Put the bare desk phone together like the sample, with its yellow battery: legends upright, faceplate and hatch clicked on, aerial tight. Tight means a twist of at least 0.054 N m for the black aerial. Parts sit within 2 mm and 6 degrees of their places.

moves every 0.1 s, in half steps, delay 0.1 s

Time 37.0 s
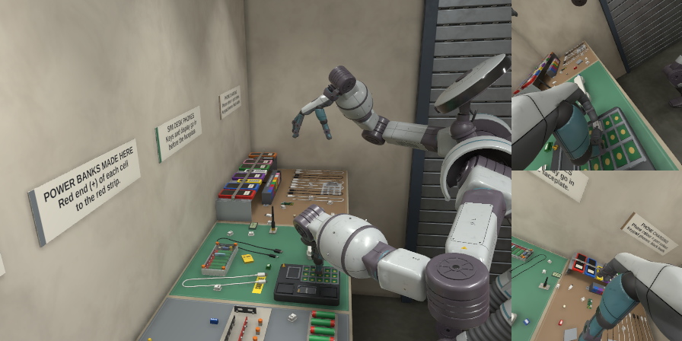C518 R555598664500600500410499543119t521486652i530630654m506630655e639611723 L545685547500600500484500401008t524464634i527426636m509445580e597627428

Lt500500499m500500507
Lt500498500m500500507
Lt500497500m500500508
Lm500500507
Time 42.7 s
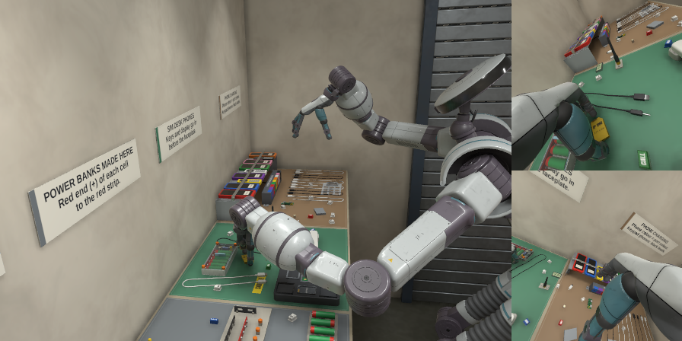C518 R555598664500600500410499543119t521486652i530630654m506630655e639611723 L484688579500600500526500403041t522484653i521400655m509446593e565657476

L500506500
hold
L500500500t500501500
Li500499500
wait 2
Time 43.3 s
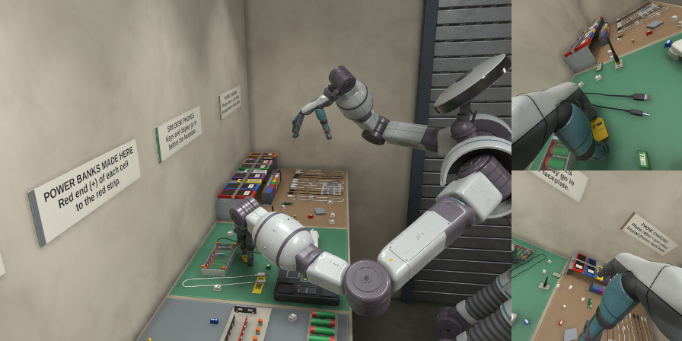C518 R555598664500600500410499543119t521486652i530630654m506630655e639611723 L484688579500600500526500403041t522484653i521400655m509446593e565657476

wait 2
Lt500497500i500503500
Lt500495500i500505500
hold
Lt500496500i500505500
Lt500496500i501505500
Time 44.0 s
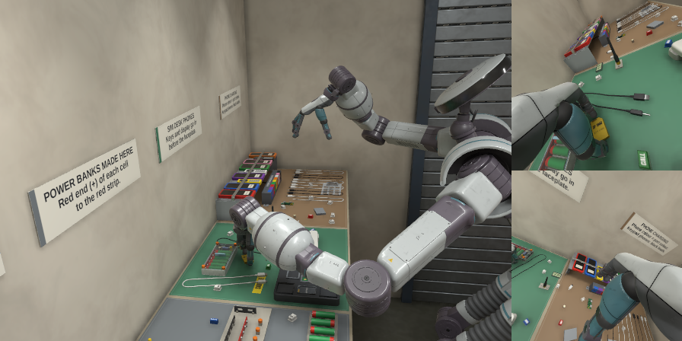C518 R555598664500600500410499543119t521486652i530630654m506630655e639611723 L484688579500600500526500403036t522480653i521403655m509446593e565657476

Li501505500
L500502500t500496500i501505500
Lt500496500i500505500
Lt500496500i500505500
Lt500498500i500503500
Lt501495499i501506499m500500497
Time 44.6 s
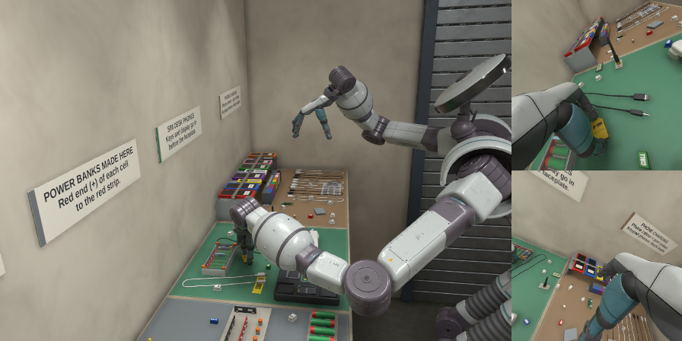C518 R555598664499600500410499543119t521486652i530630654m506630655e639611723 L484688579500600500526501403029t521476654i522409655m509446593e565657476

Lm500501496
Lt501493499i501508499
Lt500493499m500500496
Lm500500496
Lm500500496
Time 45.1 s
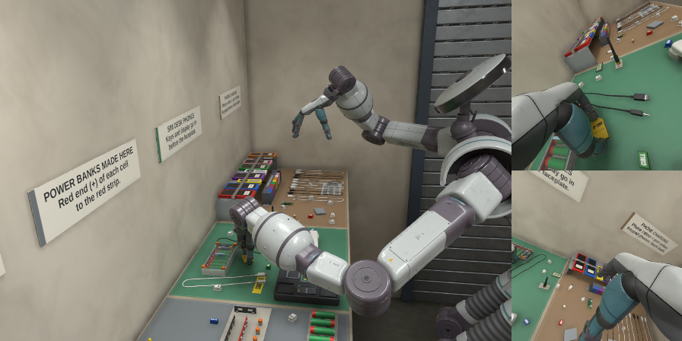C518 R555598664500600500410499543119t521486652i530630654m506630655e639611723 L484688579500600500526501403027t521476653i522410655m509446588e565657476

Lm500500496
hold
Lm500500497
L502502499m500499497
L509502496
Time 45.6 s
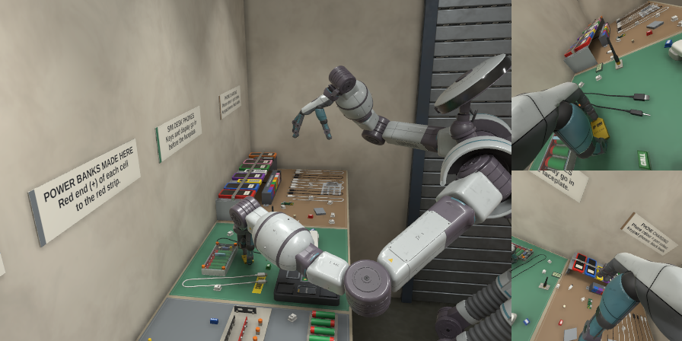C518 R555598664499600500410499543119t521486652i530630654m506630655e639611723 L484688579500600500526501403027t521476653i522410655m509446583e565657476

L516502492
L523500489
L526500486
L526500486
